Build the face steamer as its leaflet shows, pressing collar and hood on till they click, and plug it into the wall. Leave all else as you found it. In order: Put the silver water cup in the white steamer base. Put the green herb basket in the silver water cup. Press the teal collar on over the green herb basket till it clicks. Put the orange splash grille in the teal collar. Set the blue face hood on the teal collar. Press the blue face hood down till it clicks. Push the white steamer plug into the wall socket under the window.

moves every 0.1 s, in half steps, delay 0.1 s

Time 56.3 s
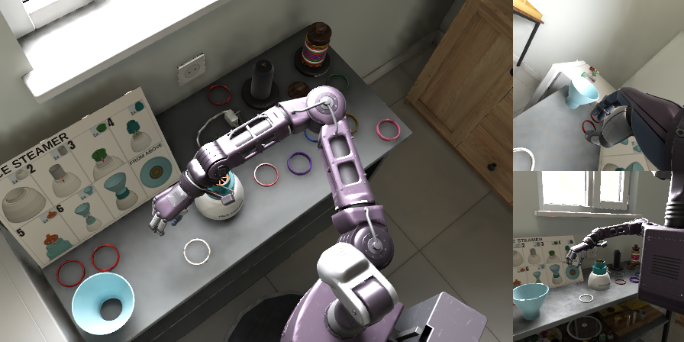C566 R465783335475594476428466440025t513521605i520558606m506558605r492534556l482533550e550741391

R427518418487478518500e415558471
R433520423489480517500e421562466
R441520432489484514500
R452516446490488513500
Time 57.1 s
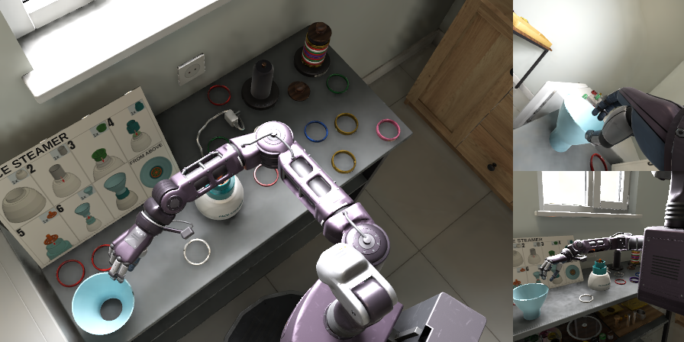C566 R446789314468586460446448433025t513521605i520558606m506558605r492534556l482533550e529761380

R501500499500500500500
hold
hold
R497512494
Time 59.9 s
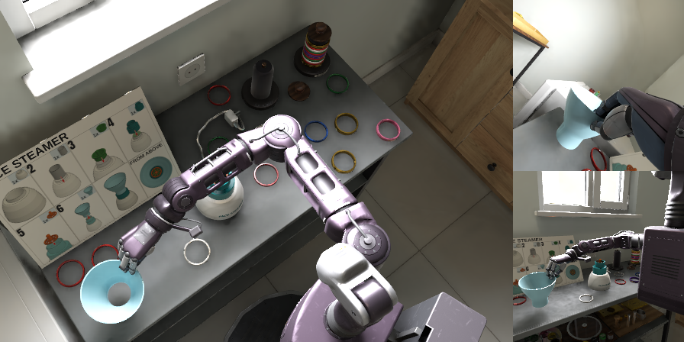C566 R453787320464585462442448437000t512536603i520543605m506545605r492533552l482533547e537755386

R568438560499514501500r500500498l500500498e590450540
R570440563500514500500e600454533
R570442563500514500500r500500498l500500498e600462525
R570444563500514500500
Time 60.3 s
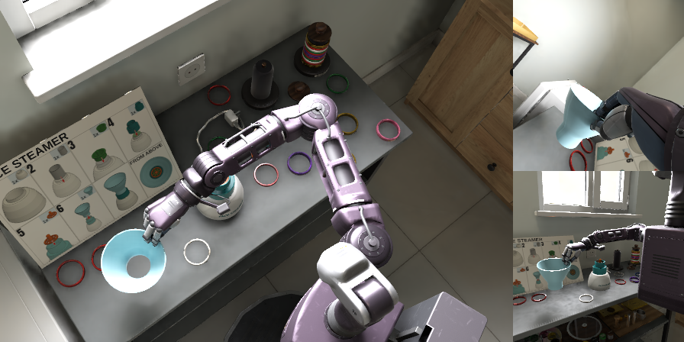C566 R467775333460585466436447444000t512536603i520543605m506545605r492533550l482533545e556746393

R570444565499514501500
R570446565499514501500r500501498l500501499
R570450565500514500500
R572450567500514500500
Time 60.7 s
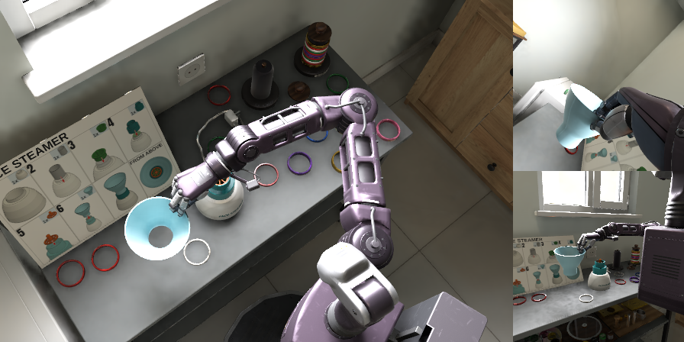C566 R481764347456584470431446451000t512536603i520543605m506545605r492534548l482534543e577744394

R573452568501514501500
R575456570500516503500
R573460568499516501500
R573464568500514500500
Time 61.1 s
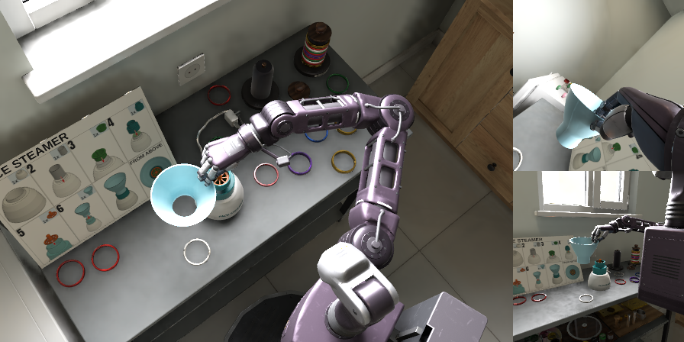C566 R496755361451584475427445459000t512536603i520543605m506545605r492534548l482534543e597746390

R575470573500514500500r500501499l500501499
R569484567499512501500
R560504558499512501500
R545520543500510500500
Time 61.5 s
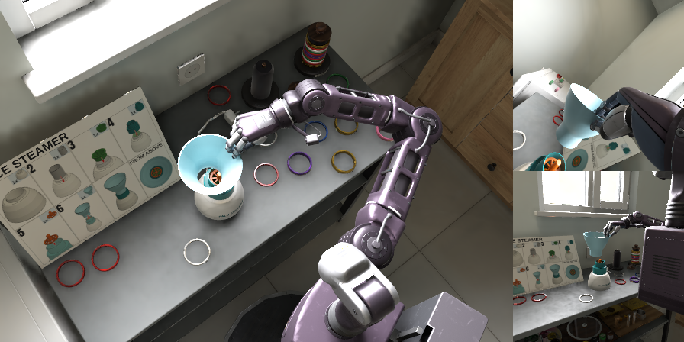C566 R510752375449583479424444466000t512536603i520543605m506545605r492535547l482535542e611748384

R527530524500508500500m497475481r499501500
R510528510
R501516501
hold
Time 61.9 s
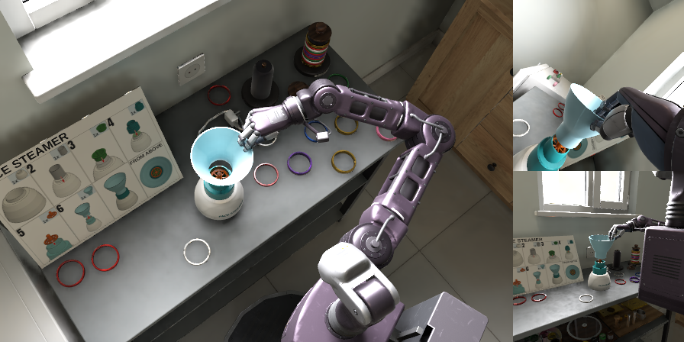C566 R513757379448583480423444469000t512536603i520543605m505545605r491536547l482535542e615749381

hold
hold
R494500503496500499500
R490502507490500496500
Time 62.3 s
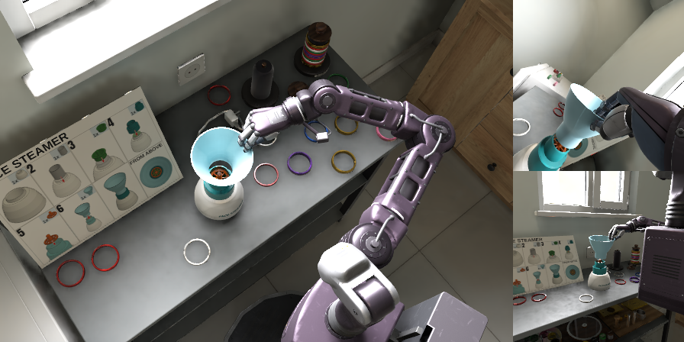C566 R513757379448583480423444469000t512536603i520543605m505545605r491536547l482535542e615748381

R489502508489500494500
R490502507489500494500
hold
hold
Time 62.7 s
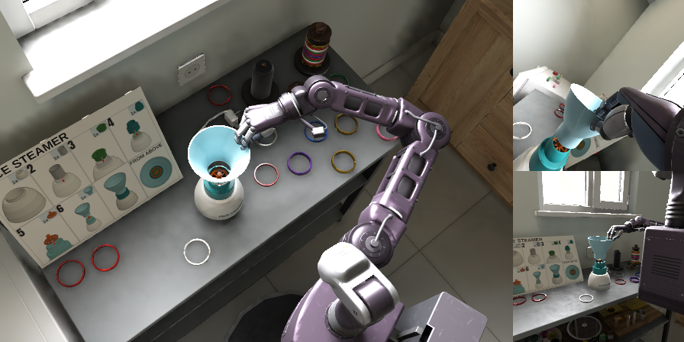C566 R512758380451583474421445473000t512536603i520543605m505545605r491536547l482535542e612748383

hold
R500508497
R500520497
R500526497t510542465i491472481
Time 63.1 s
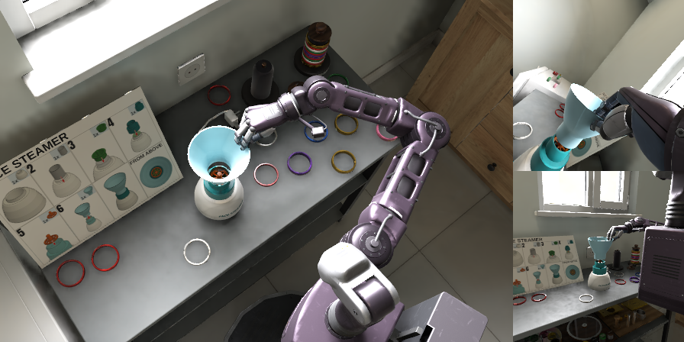C566 R512760380451583474421445473000t512536603i520543605m505545605r491536547l482535542e613748383

R500526497
R499530499
R499534499
R500532497
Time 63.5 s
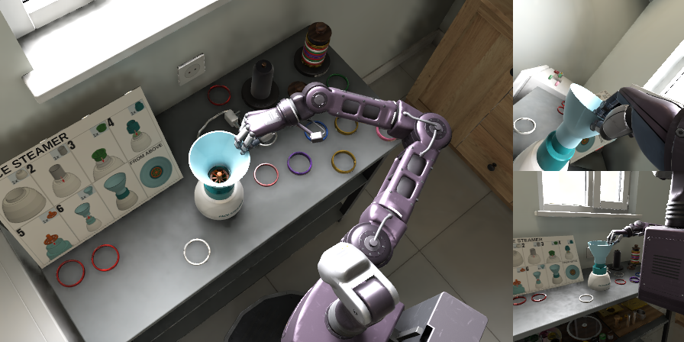C566 R512766380451583474421445473000t512535603i520542605m505545605r491536547l482535542e614749382

R500526497
R499516496
R497506497
hold
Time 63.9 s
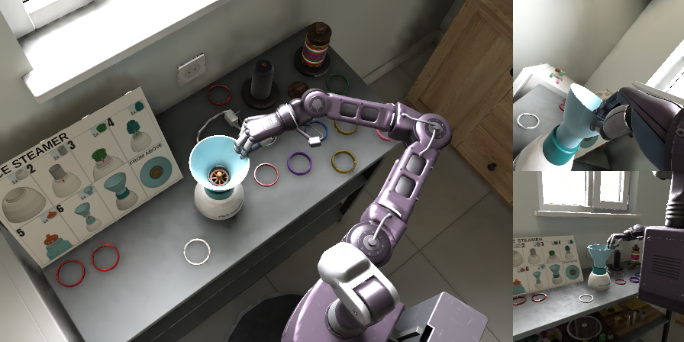C566 R512769380451583474421445473000t512535603i520543605m505545605r491536547l482535542e614749382

hold
Rt505525487i495485492m498486492
Rt499500500i500499500m500499500
Rt500498500i500502500m500502500
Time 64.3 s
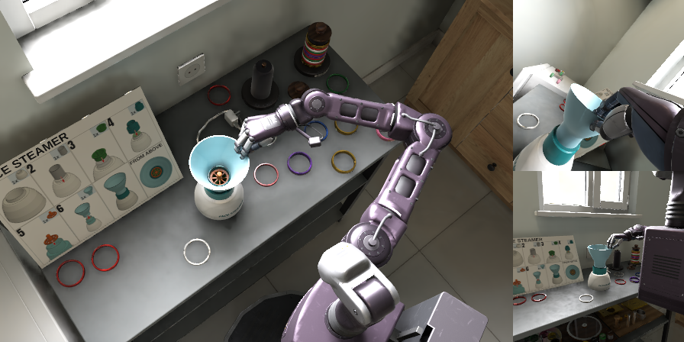C566 R512769380451583474421445473000t512534604i521543606m506545605r491536547l482535542e614749382

Rt500497500i500504500m500504500
R499500499t500491500i501512500m500510500r500500501l500500501
Rt500487500i499516499m499513500r501497503l500498504
Rt500490500i499510499m499508500r500498505l500499503
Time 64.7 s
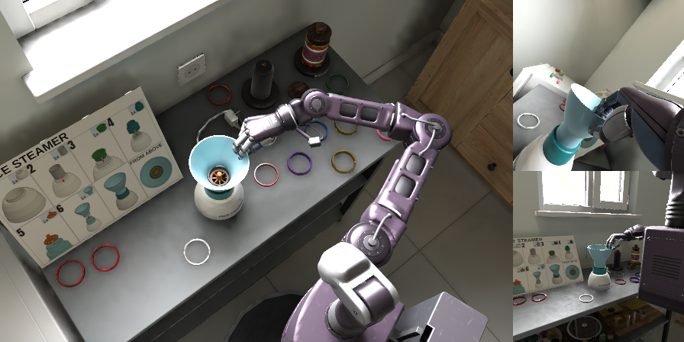C566 R512770380451583474421445473017t512525604i521554605m506555605r491535548l481535544e614749382

Rt500496501i499504500r500499503l501498504
Rr500500502l500500503
Ri500499500r500500502
Ri500499500l500500501
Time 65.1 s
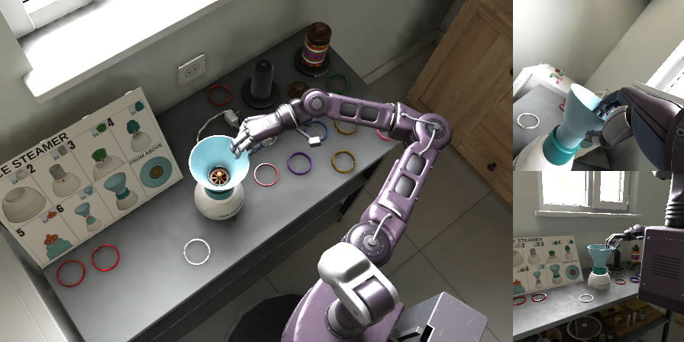C566 R512769380451583474421445473025t512521605i520558605m505558605r492533552l481534548e614749382

Rr500500502l501500501
R500492497501502499500r500500502
R504480499504502496500l500500501
R506468500510504493500r500500501
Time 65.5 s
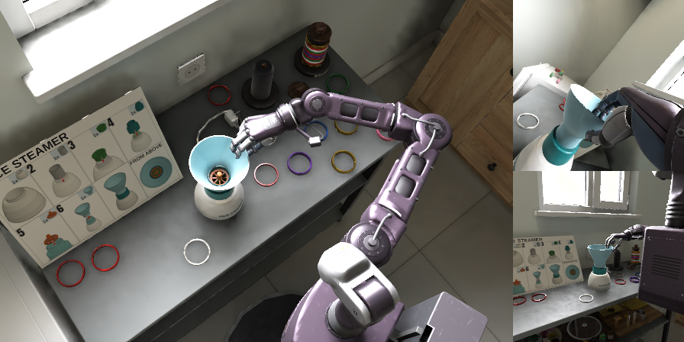C566 R512768380452584475420446473024t512521605i520557605m505558605r492533554l482533549e614749382

R508458500511506492500r500500501
R508456500511506492500
R508460500511504492500l501499501
R506472500509502494500
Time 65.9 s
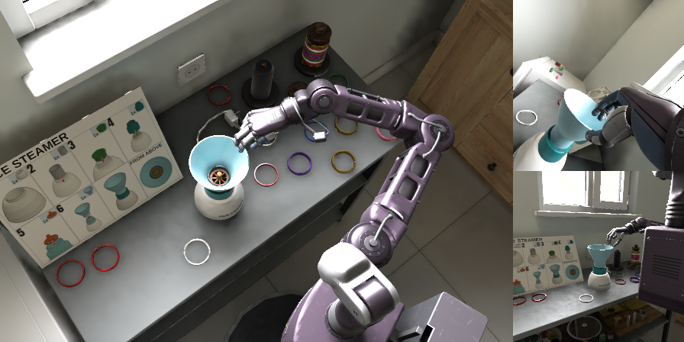C566 R514760381456588484416453472024t512521605i520557605m505558605r492533555l482533550e614748382

hold
hold
hold
hold
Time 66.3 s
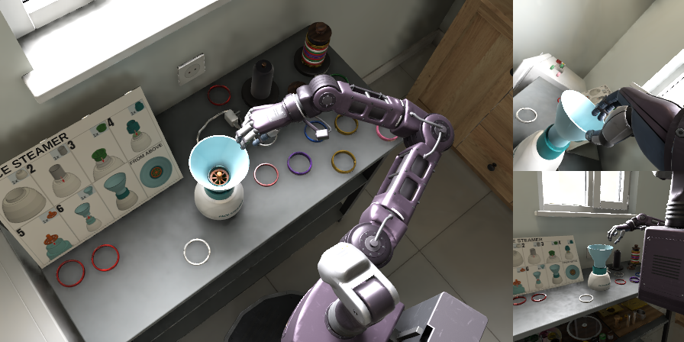C566 R515758381457589485416454471024t512521605i520557605m505558605r492533555l482532550e614748382

hold
R497500497
hold
hold
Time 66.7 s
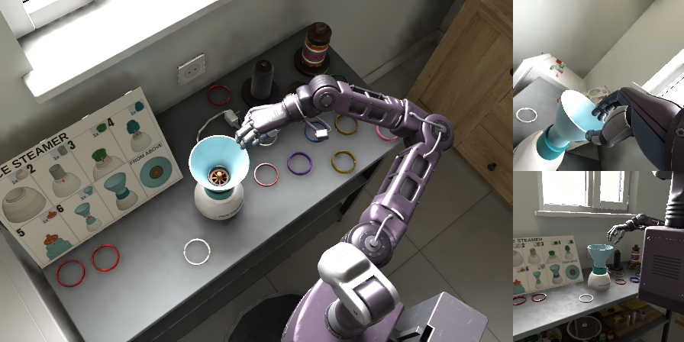C566 R515758381457589485416454471024t512521605i520557605m505558605r492533555l482532550e614748382

hold
Rt504501500i500504500
Rt524513497i501519500m500511503r500500504l500500501
Rt540529487i502541493m500535502r499508529l500500511
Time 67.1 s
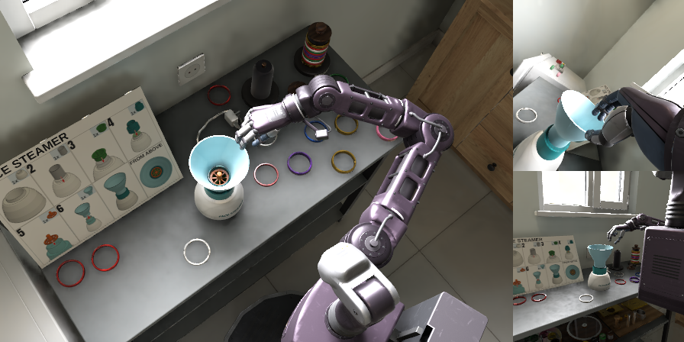C566 R515758381457589485416454471026t520524605i520564606m505561606r492533556l482532551e614748382

Rt538544473i502549483m499558489r495544545l493518533
Rt516549464i501538480m498553480r494580525l484554530
Rt494540469i500521484m498533480r495574499l484568506
Rt490522482i500510490l490547491
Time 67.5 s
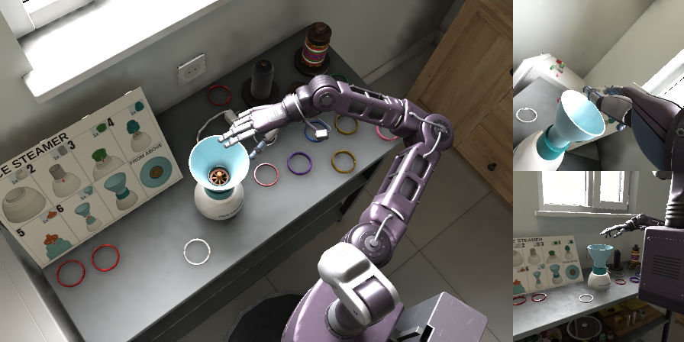C566 R515758381457589485416454471029t556578569i522615587m504623591r486605596l468581586e614748382

Rt493509493i500505495m500506494
Rt495503499i500503497r500507493l501505495
R490500493r500506494l500505495
R475502483r500504496l500504496
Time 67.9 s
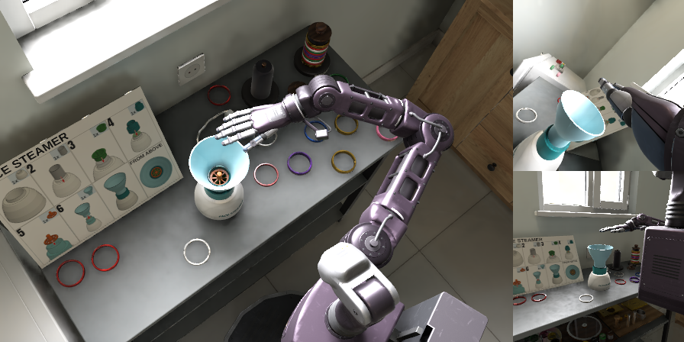C566 R514758381457589485416454471025t547587563i522620581m504629586r485620583l467601573e614748382

R458508471
R442516464
R437528461
R435542460
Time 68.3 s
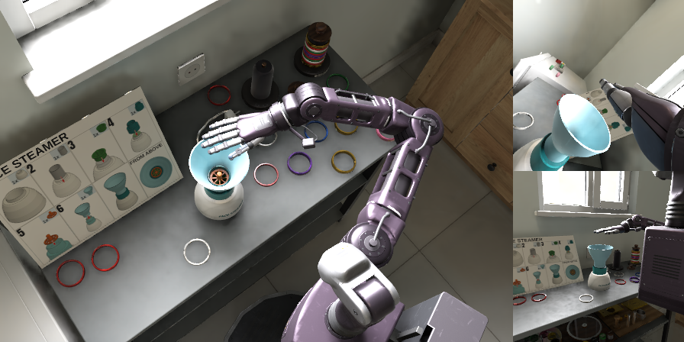C566 R504762375457589485416454471025t546587563i522621581m504629585r485622582l466603571e606748386

R445552464
R461558471
R476554481
R489544491
